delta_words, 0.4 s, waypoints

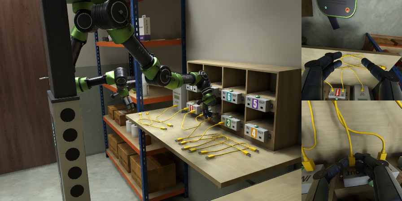R 323 474 1494, 8 98 16, -47 -10 88, 13, tips 0 -15 144, 12 15 147, -12 14 147. L -155 425 1596, 25 96 11, -42 0 91, 46, tips 0 32 145, 12 -32 146, -12 -31 146. Base. Camera 1402, -1 23 97, 100 5 0

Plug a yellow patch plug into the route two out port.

R left 8 up 9 near 5 tipaway 1 cw 1 tipright 1 open 31t500481501i500516500m500520500 L right 0 open 1t500501500m500500500
